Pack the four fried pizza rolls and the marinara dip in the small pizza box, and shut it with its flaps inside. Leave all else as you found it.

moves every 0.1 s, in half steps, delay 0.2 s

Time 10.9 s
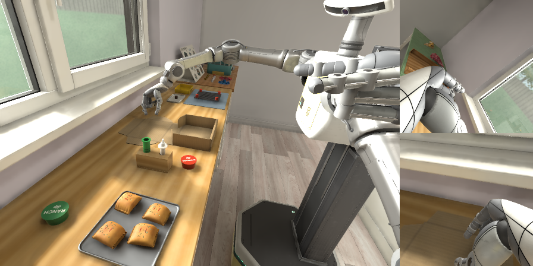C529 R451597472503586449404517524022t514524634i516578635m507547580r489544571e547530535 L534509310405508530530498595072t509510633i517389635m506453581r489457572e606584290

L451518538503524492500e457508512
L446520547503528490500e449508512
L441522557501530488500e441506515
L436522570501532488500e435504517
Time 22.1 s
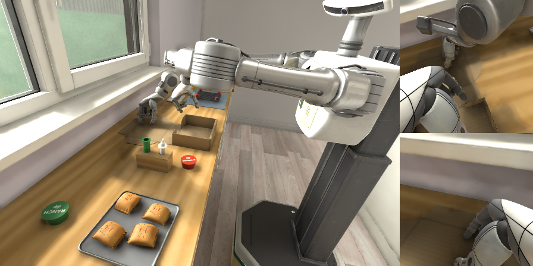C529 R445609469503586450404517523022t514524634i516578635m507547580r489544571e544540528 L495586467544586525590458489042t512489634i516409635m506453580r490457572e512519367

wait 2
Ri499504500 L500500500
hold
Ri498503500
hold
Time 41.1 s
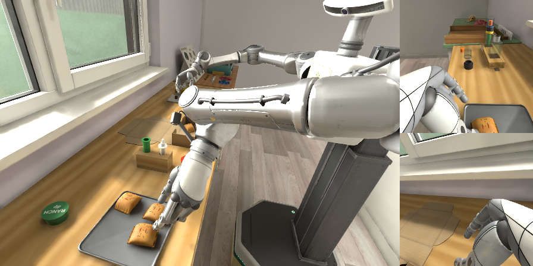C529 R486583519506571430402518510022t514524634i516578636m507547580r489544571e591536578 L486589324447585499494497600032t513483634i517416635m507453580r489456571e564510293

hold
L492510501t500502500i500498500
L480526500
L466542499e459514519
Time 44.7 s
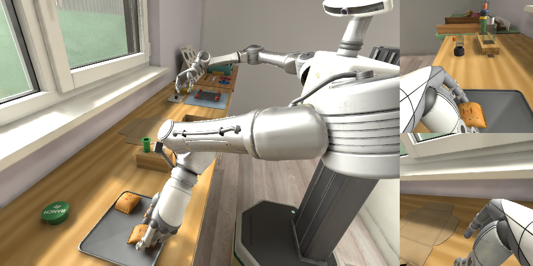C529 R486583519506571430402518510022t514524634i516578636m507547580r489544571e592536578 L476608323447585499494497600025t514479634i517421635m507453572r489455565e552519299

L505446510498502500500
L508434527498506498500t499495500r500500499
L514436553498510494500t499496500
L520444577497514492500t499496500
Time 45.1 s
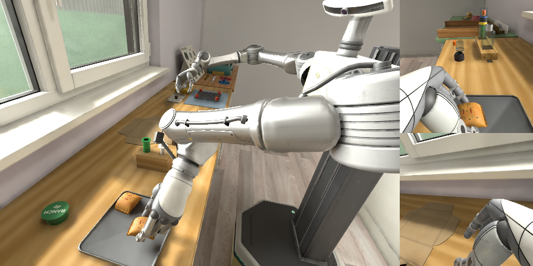C529 R486582519506571430402518510022t514524634i516578636m507547580r489544571e592536578 L477596327448585500497498600024t514478634i517421635m507453572r489455565e554515298

L524458594495518492500t499495499i500505500
L527466604495520490500t499495499e455490536
L527472606495520488500t499495499e446490547
L527472608495520488500t499495499i500506499e442492553
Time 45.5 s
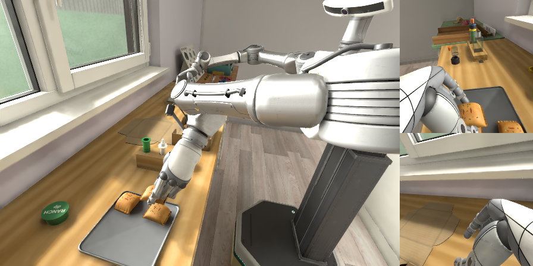C529 R486583519506571430402518510022t514524634i516578636m507547580r489544571e591536578 L482589344453588503509501600024t514478634i516422636m507453572r489455564e549512302

L527474608495520490500t499495499e441496557
L527472608495520490500t499495499i501505499e441494561
L527472608495520490500t499495499e441494567
L529476608495522488500t499495499e444490573
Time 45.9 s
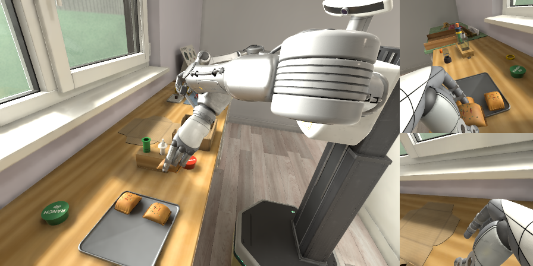C529 R486583519506571430402518510022t514524634i516578636m507547580r489544571e591536578 L489583370461592506525504597023t514477634i516423635m507453572r489455564e537510314

L529482608497522488500t499495499e447472587
L527488606497520488500t498496499e452456600
L527498608495520490500t498496499e455454612
L527506608495522490500t498496499e461466612
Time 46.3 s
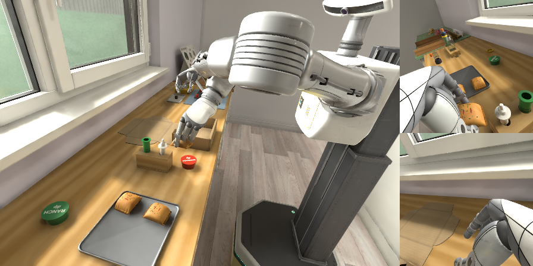C529 R486583519506571430402518510022t514524634i516578636m507547580r489544571e592536578 L495580394470595508540505592022t514477634i517423635m507453572r489455564e526504332

L527510608495522488500t498495499e463490607
L529512606497520488500t498495499e468504601
L529512606497520488500t498495499e477498604
L527512606497522490500t498496500e487488611
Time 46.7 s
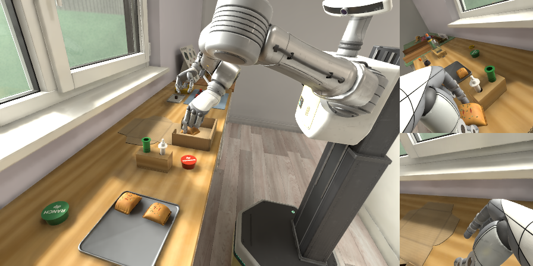C529 R486583519506571430402518510022t514524634i516578636m507547580r489544571e592536578 L501583417479597508554505584022t514477634i517423635m507453572r489455564e518500356

L527512606495522490500t498496500
L527512608497522490500t498496499i500505499
L527512606497520488500t498495499
L527512602497520490500t498495499
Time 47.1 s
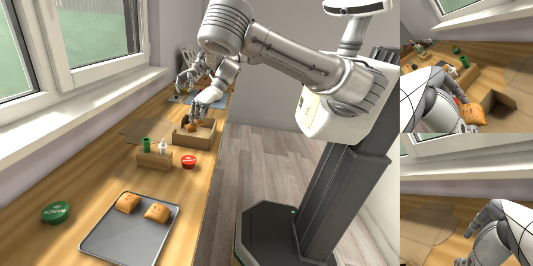C529 R486583519506571430402518510022t514524634i516578636m507547580r489544571e592536578 L506585438486599507565504576022t514477634i517424635m507453572r489455564e516500379

L526512598497520490500t498495499
L523510582499518492500t498495499
L515506559500512494500t498495499
L509502531500506498500t498495499
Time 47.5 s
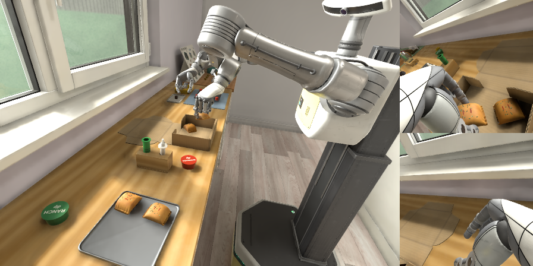C529 R486583519506571430402518510022t514524634i516578636m507547580r489544571e592536578 L512589461495600504576501565021t514476634i516424635m507453572r489455564e517504398

Lt498495499
L502498498502502500500t498495499
Lt498495499
Lt498495499
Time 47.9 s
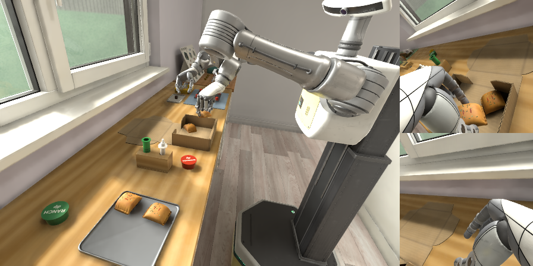C529 R486583519506571430402518510022t514524634i516578636m507547580r489544571e591536578 L513589463496600504577500564021t514476634i516424635m507453572r489455564e518505401

Lt498495499
Lt498496499
Lt498496499
Lt498496499
Lt498495500
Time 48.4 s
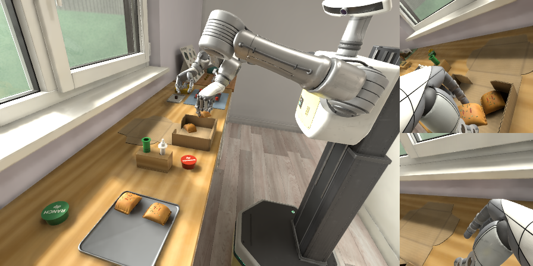C529 R486583519506571430402518510022t514524634i516578636m507547580r489544571e592536578 L513589463496600505577500563021t514476634i516424635m507453572r489455564e518505401

Lt498495500
Lt498495499
L502500498t498495499
L502514498t498495499
L500532498500498500500t498495499
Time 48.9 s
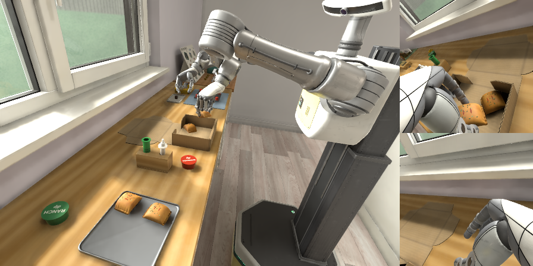C529 R486583519506571430402518510022t514524634i516578636m507547580r489544571e592536578 L513589463496600505577500563021t514476634i516424635m507453572r489455564e518505401

L500552496500496500500t498495499
L500566496t498495499
L502562498t498495499
L502548498t498495499
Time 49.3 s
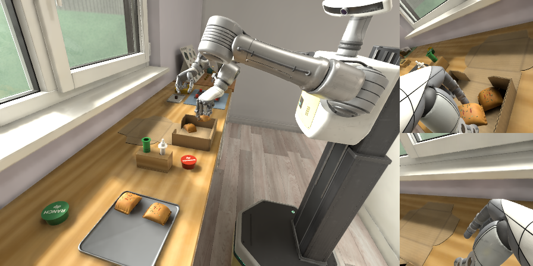C529 R486583519506571430402518510022t514524634i516578636m507547580r489544571e592536578 L513598463496600504576500565021t514476634i516424635m507453572r489455564e517512403

L502530498t498495499
L504518498t498495499
Lt498496499
Lt498496499
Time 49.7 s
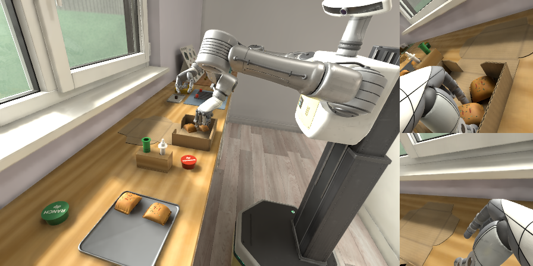C529 R486583519506571430402518510022t514524634i516578636m507547580r489544571e592536578 L513608463496600504576500565021t514476634i516424635m507453572r489455564e516517405

Lt498496499
Lt498496499
Lt498497500i501504500
Lt499499500i500501500
Lt500501500i500499500
L500500498
Lt500501500i500499500
Lt500501500i500499500
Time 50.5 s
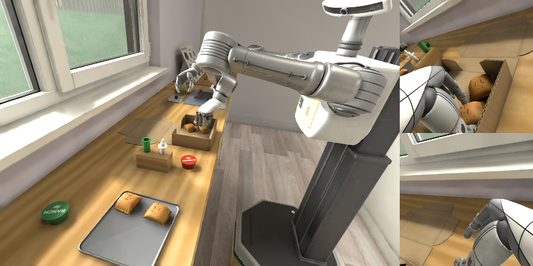C529 R486583519506571430402518510022t514524634i516578636m507547580r489544571e592536578 L513608463496600504576500565023t514477634i516423635m507453572r489455564e516518405

Lt500503500i500497500
Lt499505500i500495500m500500502r500501502
Lt499505500i500495500m500500505r500501504
Lt500502500m500500506r500501505
Lm500500505r500500504
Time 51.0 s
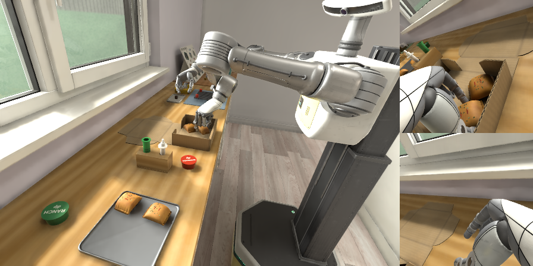C529 R486583519506571430402518510022t514524634i516578636m507547580r489544571e592536578 L513608463496600504576500565030t513482634i516418635m507453575r489456566e516518405

Li500499500r500500503
hold
hold
hold
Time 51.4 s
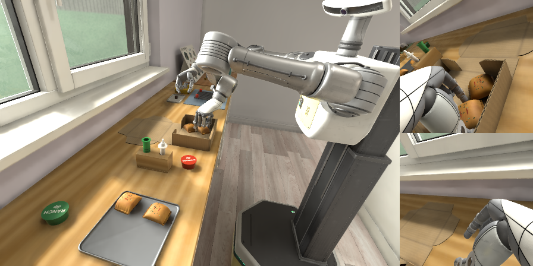C529 R486583519506571430402518510022t514524634i516578636m507547580r489544571e592536578 L513608463496600504576500565032t513483634i516416635m507453580r489456571e516518405

L502492498
L504484498m500500501
L504468498
L502454496
L501440486502498502500
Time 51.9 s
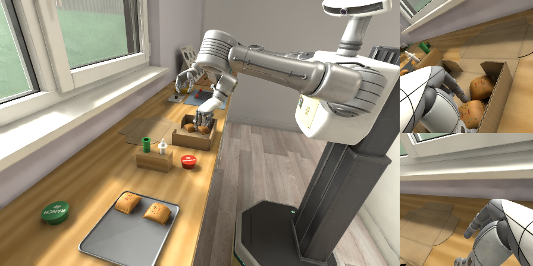C529 R486583519506571430402518510022t514524634i516578636m507547580r489544571e592536578 L513604463496600504576500565031t513482634i516416635m507453580r489456571e517515404

L500438472502496504500
L494450446504494506500
L492466424505492508500
L488482405507488509500
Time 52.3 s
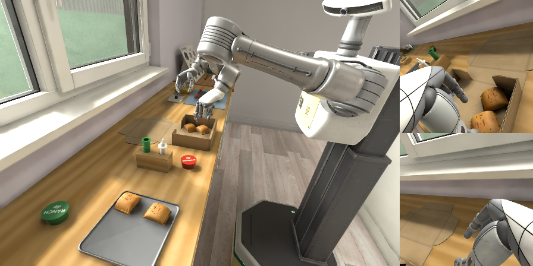C529 R486583519506571430402518510022t514524634i516578636m507547580r489544571e591536578 L512593455492599507574501567031t513482634i516416635m507453580r489456571e516507397

L487492395507486511500
L487498389507486511500
L489498389507488511500
L489498391509488511500
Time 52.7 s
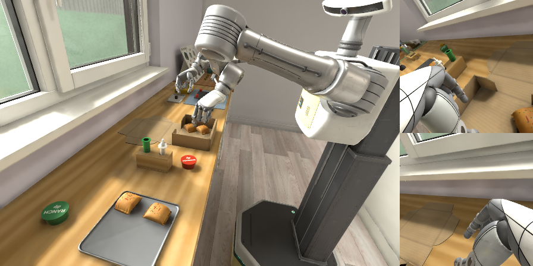C529 R486583519506571430402518510022t514524634i516578636m507547580r489544571e592536578 L508591433483598512567502574031t513482634i516416635m507453580r489456571e515503377

L489500391509486511500
L487500391507486511500e522490404
L487498391507486511500
L489496393507486511500
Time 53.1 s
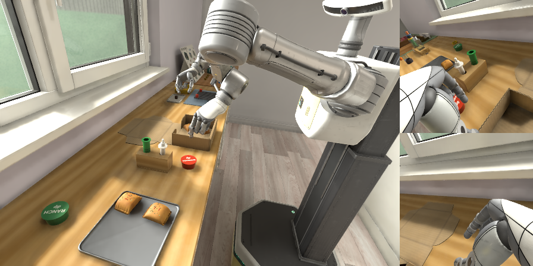C529 R486583519506571430402518510022t514524634i516578636m507547580r489544571e592536578 L504591410474595517560502580031t513482634i516416635m507453580r489456571e518501355

L489498391507486511500
L487500389507486511500
L487500391507486513500
L489498391507486513500e566500402
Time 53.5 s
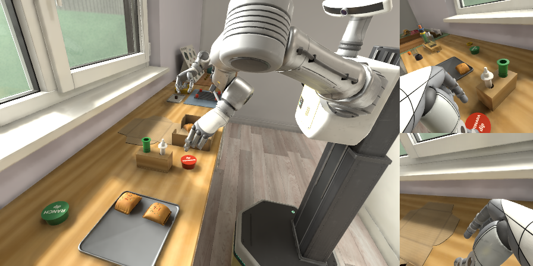C529 R486583519506571430402518510022t514524634i516578636m507547580r489544571e592536578 L501591387464591520552502586031t513482634i516416635m507453580r489456571e528501331

L489498393509486511500e574500405
L489498393509486511500e581504411
L487498391507486513500
L487498391507486513500
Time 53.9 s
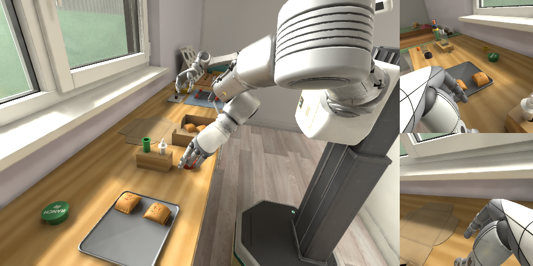C529 R486583519506571430402518510022t514524634i516578636m507547580r489544571e592536578 L497590364455586522543500590031t513482634i516416635m507453580r489456571e544501310

L489498395507488511500
L490498403507488511500
L491496414507488511500
L493498438505492508500
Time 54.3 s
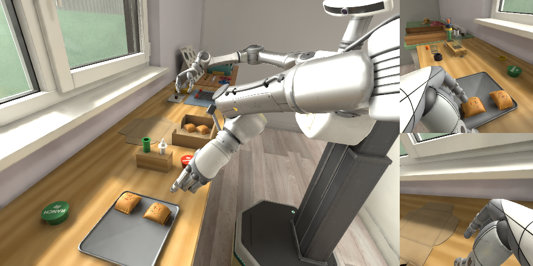C529 R486582519506571430402518510022t514524634i516578636m507547580r489544571e591536578 L494590345446582522536498593031t513482634i516416635m507453580r489456571e564503295

L497498460502496504500
L499498482
L501498494500498502500
hold
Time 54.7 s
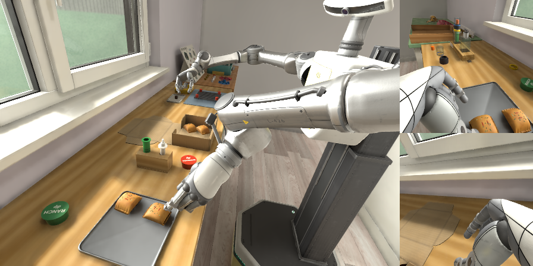C529 R486583519506571430402518510022t514524634i516578636m507547580r489544571e591536578 L493590335443579522532497595031t513482634i516416635m507453580r489456571e573504290

L502498502
hold
hold
L502498502
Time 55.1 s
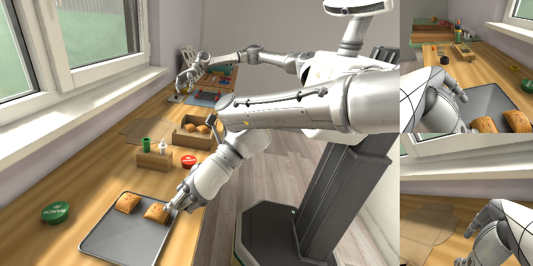C529 R486583519506571430402518510022t514524634i516578636m507547580r489544571e591536578 L493590335442579522532497595031t513482634i516416635m507453580r489456571e573505291

L502498504
hold
hold
hold
L494510502t499504500i500496500
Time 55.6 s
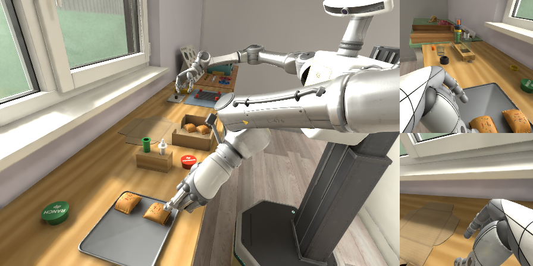C529 R486583519506571430402518510022t514524634i516578636m507547580r489544571e591536578 L493590336442579522532497595031t513482634i516416635m507453580r489456571e572504291

L485524507500498500500
L471540512500496500500e430506532
L465550515e421510539
L469546513500498500500
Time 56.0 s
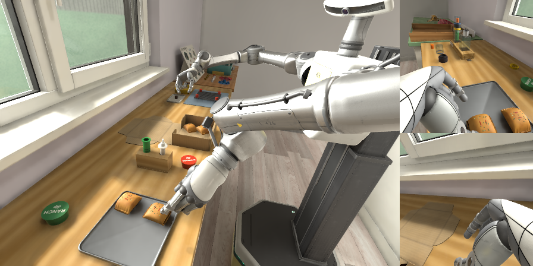C529 R486582519506571430402518510022t514524634i516578636m507547580r489544571e591536578 L489595337442579521530497595037t513486634i516412635m507453580r489456571e564505294

L481538508
L488530505
L492528505
L492522505
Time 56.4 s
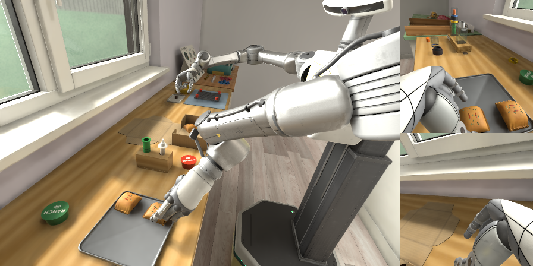C529 R486583519506571430402518510022t514524634i516578636m507547580r489544571e591536578 L484604339442579521530497595037t513486634i516412635m507453581r489456571e554508299

L494514502
hold
L502500500
hold
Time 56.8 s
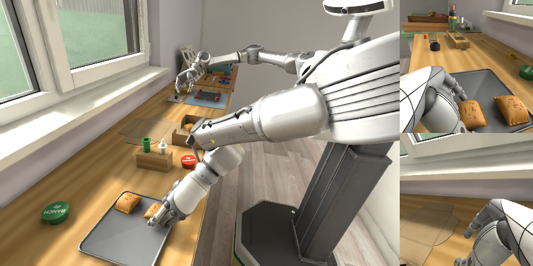C529 R486583519506571430402518510022t514524634i516578636m507547580r489544571e591536578 L482608340442579521530497595037t513486634i516412635m507453581r489456571e551510301

hold
Lt500498500i500502500
Lt501495500i500505500
Li500505500
Li500505500
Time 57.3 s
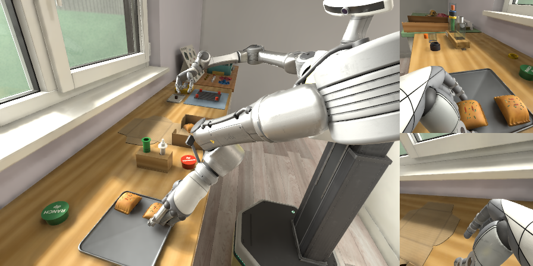C529 R486583519506571430402518510022t514524634i516578636m507547580r489544571e591536578 L482608340442579521530497595034t513484634i516414635m507453581r489456571e551510301

Li500505500
Lt500498500i500505500
Lt500499500i500502500m500500499
Lt500496499i500503499m500500497r500500498
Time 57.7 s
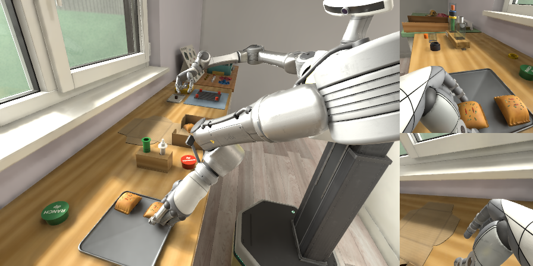C529 R486583519506571430402518510022t514524634i516578636m507547580r489544571e591536578 L482608340442579521530497595029t513482634i516419635m507453580r489456571e551510301

Lt500496499m500500496r500500497
Lt500495499i500505499r500500497
Lt500495500i501505500m500500497r500500497
Lt500496500m500500497r500500497
Lt500496500m500500497r500499497
Lt500495500i500505500
